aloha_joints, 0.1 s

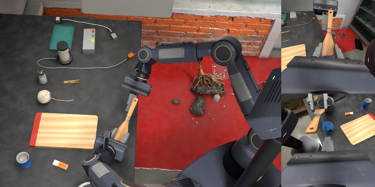R joints -11 58 15 69 19 68 75, 484 111 955, -38 67 -64, 87 50 1, 0. L joints 76 18 49 125 47 45 51, 399 210 980, 44 -77 -47, -87 -50 1, 39. Torso joints 495. Camera -174 599 2309, 42 -35 -83, -60 -80 3
[1.327, 0.320, 0.863, 2.184, 0.815, 0.781, 0.889, 0.35, -0.184, 1.018, 0.264, 1.212, 0.337, 1.189, 1.305, 0.00, 0.495]

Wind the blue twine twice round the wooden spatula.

[1.327, 0.320, 0.863, 2.184, 0.815, 0.780, 0.889, 0.26, -0.149, 0.917, 0.275, 1.401, 0.351, 1.116, 1.267, 0.00, 0.495]
